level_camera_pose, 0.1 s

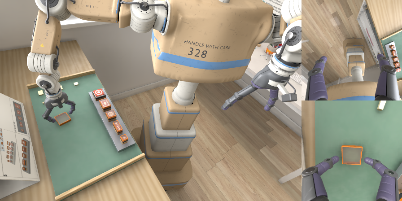R -307 730 509, 0 100 0, 73 0 68, 63, tips 0 -40 141, 0 39 140. L 362 381 361, 0 100 0, -100 0 -10, 126, tips 0 75 146, 0 -74 147. Base. Camera 767, 11 74 67, 99 -15 0
R423683377500600500573500568063t500500500i500500500 L590595340500600500400500490126t500500500i500500500 B500500500

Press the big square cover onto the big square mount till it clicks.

R423684377500600500573500568063t500499499
